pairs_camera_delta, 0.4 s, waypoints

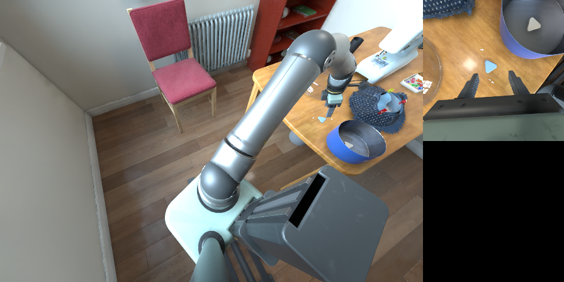R 580 -157 752, 34 54 77, -27 84 -47, 62. Base. Camera 1396, 0 -48 -88

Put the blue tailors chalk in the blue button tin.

position x=+28 y=+37 z=+68 rotation rx=+0.0 ry=+0.9 rz=+0.7 | base forward=+0 left=+0 turn_left=+0.0
